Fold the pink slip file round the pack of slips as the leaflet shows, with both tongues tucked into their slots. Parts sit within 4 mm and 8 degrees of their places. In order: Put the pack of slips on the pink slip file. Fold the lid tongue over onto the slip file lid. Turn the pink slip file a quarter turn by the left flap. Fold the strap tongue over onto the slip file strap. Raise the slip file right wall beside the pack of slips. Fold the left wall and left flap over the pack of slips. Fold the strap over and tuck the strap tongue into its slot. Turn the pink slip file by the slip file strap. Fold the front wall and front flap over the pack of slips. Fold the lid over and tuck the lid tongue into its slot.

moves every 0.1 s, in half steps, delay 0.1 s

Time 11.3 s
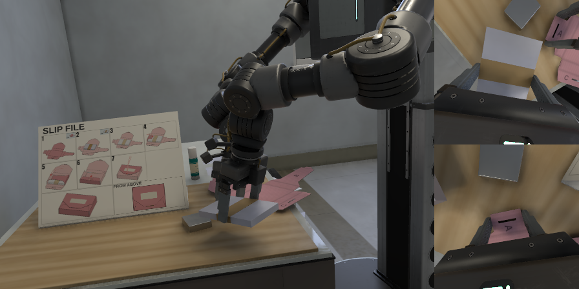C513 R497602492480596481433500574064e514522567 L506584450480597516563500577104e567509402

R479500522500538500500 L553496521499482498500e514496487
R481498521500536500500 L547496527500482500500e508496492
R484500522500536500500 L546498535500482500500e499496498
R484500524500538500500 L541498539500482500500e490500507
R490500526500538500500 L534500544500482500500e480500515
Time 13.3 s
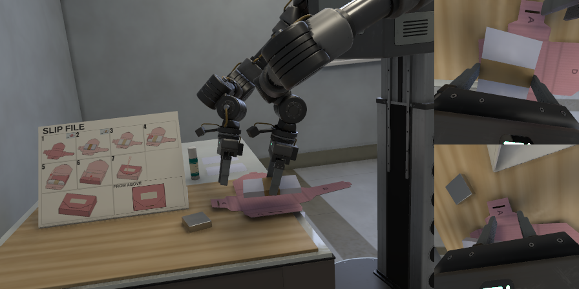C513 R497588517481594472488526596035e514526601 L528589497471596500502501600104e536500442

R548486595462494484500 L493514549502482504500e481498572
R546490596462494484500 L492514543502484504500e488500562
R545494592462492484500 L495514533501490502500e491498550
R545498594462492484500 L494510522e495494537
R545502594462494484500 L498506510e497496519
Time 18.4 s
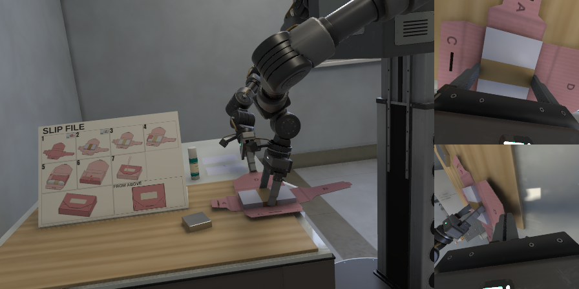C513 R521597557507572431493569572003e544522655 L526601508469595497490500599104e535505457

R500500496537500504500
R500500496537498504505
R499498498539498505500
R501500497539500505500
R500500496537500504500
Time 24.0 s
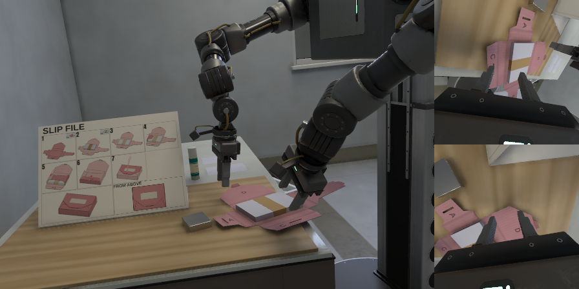C513 R497589518490600499472498596032e495491573 L534583464472582550476443579067e580492385

R531510576503474486500 L487502560463488496536
R527518567503476486500 L488504562463488496500
R520526546500484491500 L488504562463488496500
R511528526 L489508559463488496500
R504520509 L488512558463488496500e366486672
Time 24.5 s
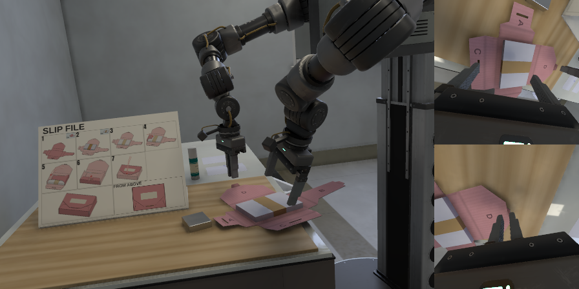C513 R504592533500600500455500589013e494493585 L531583477471593523467468588110e556493403

R501508502 L488516558463488496500e386492689
L489520551462486497500e414500688
L493524540464486498500e443504674
L496526526475490498500e469502623
L497526512488496499500e487500565
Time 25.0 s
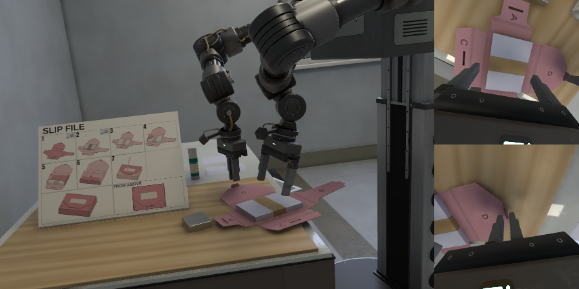C513 R504594534500600499455501589013e495494586 L529587491472596492457495590110e532492445

hold
L502506499
hold
hold
hold
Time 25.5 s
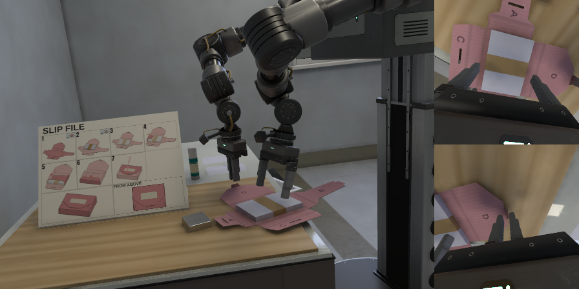C513 R504594534500600500455500589013e495494586 L528591492472595486455500589110e530492453

hold
hold
L495518498
L492534497
L491538495
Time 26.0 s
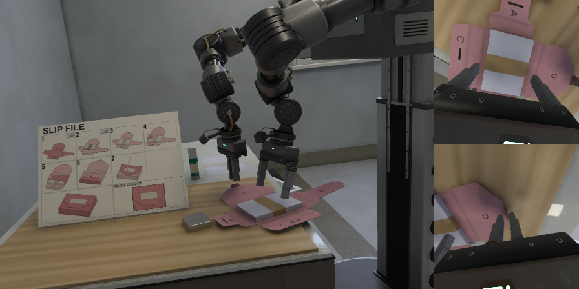C513 R504594534500600500455500589013e495494586 L528592492472595486455500589110e531493453

L492530497
L491528495
L494528496
L497518497
hold
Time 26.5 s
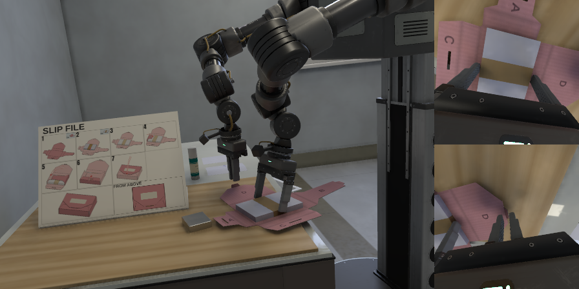C513 R504594534500600499455500589013e495494586 L526600491473595486455500589110e533498452

L500500500
L500498500500500500486
hold
hold
hold
hold
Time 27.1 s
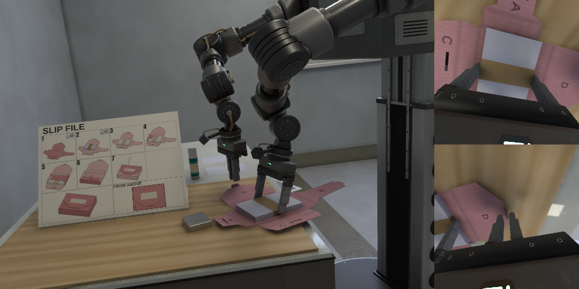C513 R504594534500600500455500589013e495494586 L525601491473595486455500589105e533499452

hold
L500496500
L502492499
L506492493
L508496488
L506502489
L502504495
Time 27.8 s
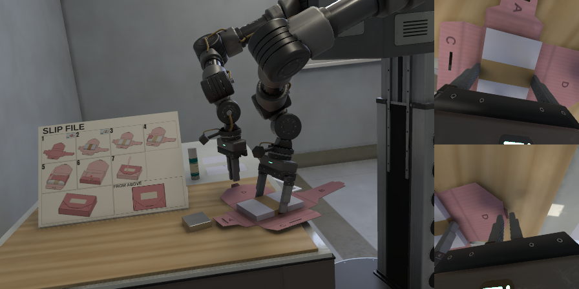C513 R504594534500600499455500589013e495494586 L526600490473595486455500589104e533498451

L502508499
L500508500
hold
hold
hold
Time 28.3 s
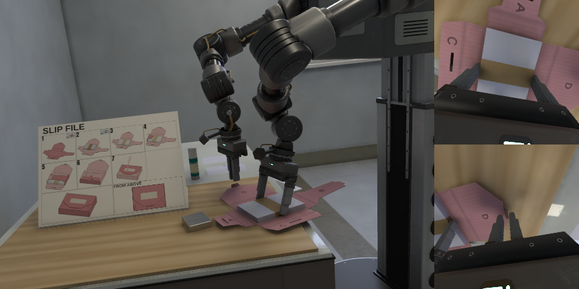C513 R504594534500600499455500589013e495494586 L527601489473595486455500589104e533499450

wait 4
R498510501 L500508500
R498520501
R500526500 L500510500
R498522496
R499512494
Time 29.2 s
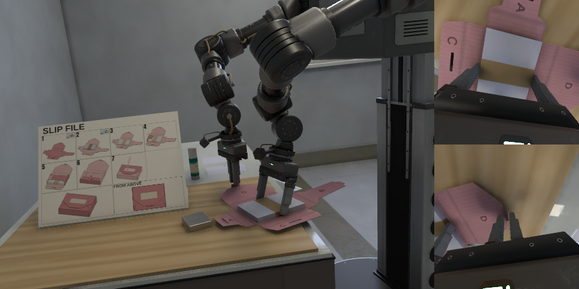C513 R504597534500600500455500589013e495496586 L527601489473595486455500589104e533499450

R501502493
R503496492
R503496492
R504496489
R506500489e499494483
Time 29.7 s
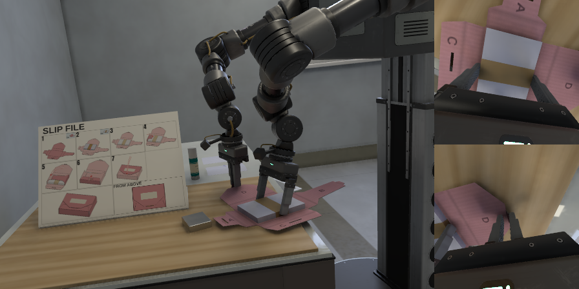C513 R505598533500600500455500589013e496497584 L527601489472595486455500589104e533499450

R504508489e502500484
R504514494
R501516497
R501516497
R502512495
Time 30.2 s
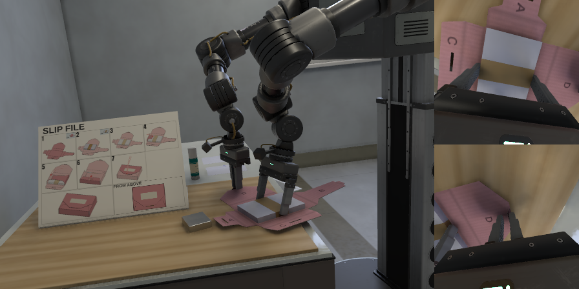C513 R506600531500600500455500589014e496498582 L527601489472595486455500589104e533499450

R501510493
R502508495
R500508496
hold
R501504497
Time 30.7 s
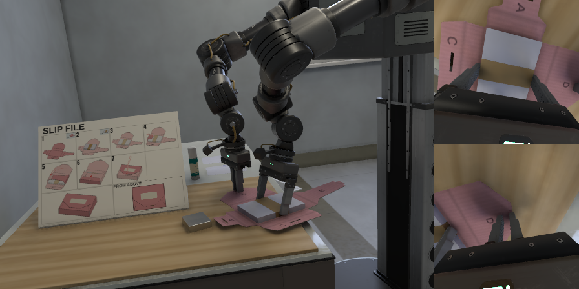C513 R506602530500600500455500589014e497499581 L527601489472595486455500589104e533499450

R497494503
R493480510
R490456513
R494444511
R496458506
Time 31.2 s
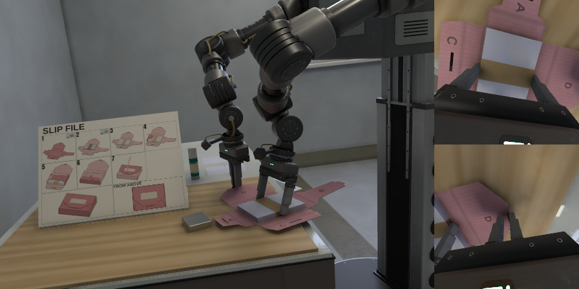C513 R505595532500600499455500589013e495494584 L527601489472595486455500589104e534499450

R498484501502500499500
R498500501
hold
hold
hold
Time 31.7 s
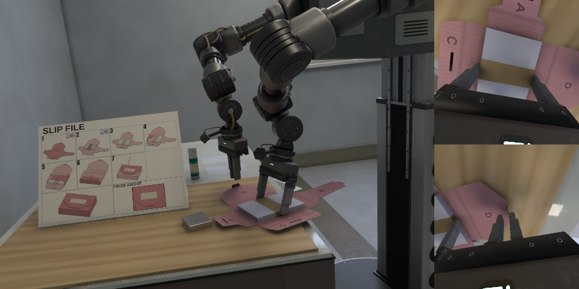C513 R505593533500600500455500589013e494493584 L527601490472595486455500589104e534499450

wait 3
R497500499
hold
hold
R499502498
hold
hold
L500504500
L499502498500500500510
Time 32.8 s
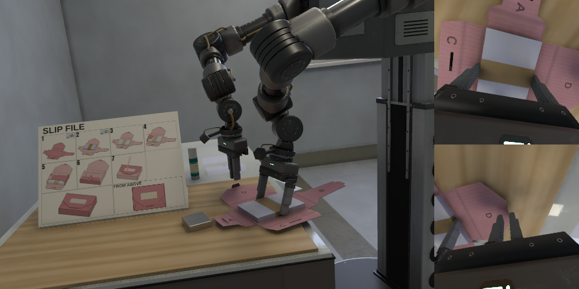C513 R505593532500600500455500589013e494493584 L527601490472595486455500589104e534499450

L499500498
hold
hold
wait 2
R499498498 L501496502
R497482479497500503500 L501476502
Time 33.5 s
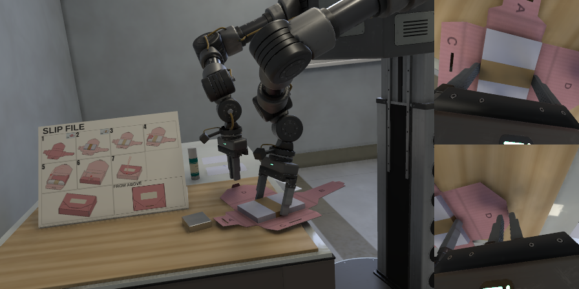C513 R505593532500600500455500589013e494493584 L527601489472595486455500589110e533499450

R493464455495500509540 L500454500502500499500
R490462428493500514540 L501442497513504501500e492452458
R489470409493500514540 L503444492525508502460
R488478394495500513540 L508446473531510502460
R487486390494500511540 L511452451533510501460
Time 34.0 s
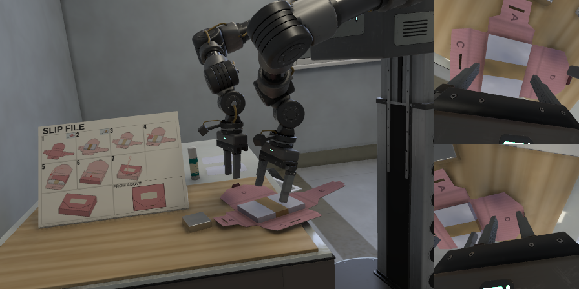C513 R502586517491600495455500589048e495490575 L527589489471596497458490590105e532491442

R488494392494500511534 L514466437536510502460
R488498394493500514500 L518482431536512502460
R489504391493500514500 L518494427534512503460
R489510396493500514500 L517502425535510504463
R487518405493500514500 L515506430535510504500e631504399
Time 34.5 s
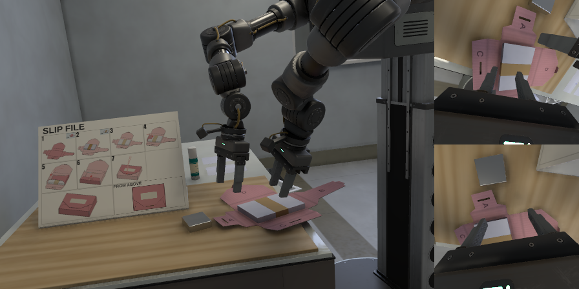C513 R499585490481598491455500589087e502490552 L531583473472592527467464587033e555488402

R487526421493500514500 L515508439535510504500e610500428
R492534447 L511506456535510504500
R495534469495500504500 L508506468532510503500
R497522488 L505502482520508502500
hold
